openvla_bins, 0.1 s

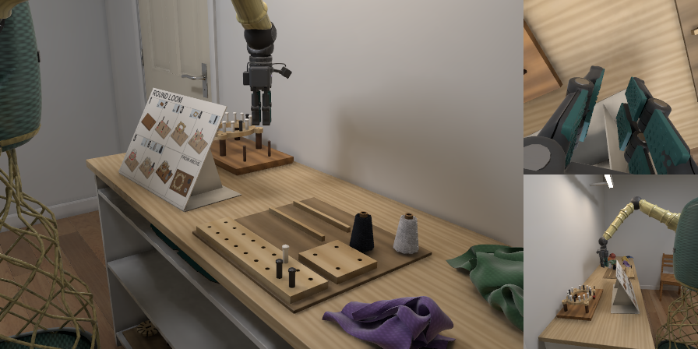R 0 -163 1416, 1 94 33, -11 33 -94, 26. Base. Camera 521, -1 -95 -33

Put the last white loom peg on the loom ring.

130 137 110 128 131 131 60 128 128 128
